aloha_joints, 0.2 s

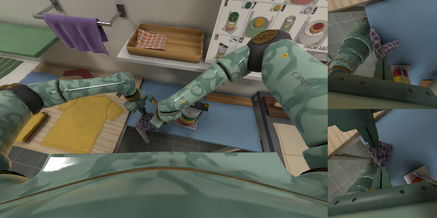R joints 91 6 -127 112 -147 56 57, 332 36 133, 21 28 -94, 81 -58 1, 2. L joints 66 37 -91 102 104 -82 -39, 375 105 132, -17 -25 -95, 82 -57 0, 2. Torso joints 424. Base. Camera 105 -1 663, 48 0 -88, -1 -100 0
[1.155, 0.643, -1.580, 1.772, 1.818, -1.428, -0.676, 0.02, 1.594, 0.099, -2.222, 1.955, -2.565, 0.985, 1.003, 0.02, 0.424, 0.000, 0.000, 0.000]

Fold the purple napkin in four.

[1.154, 0.686, -1.571, 1.831, 1.793, -1.387, -0.558, 0.00, 1.649, 0.111, -2.235, 1.949, -2.425, 0.889, 0.844, 0.00, 0.424, 0.000, 0.000, 0.000]
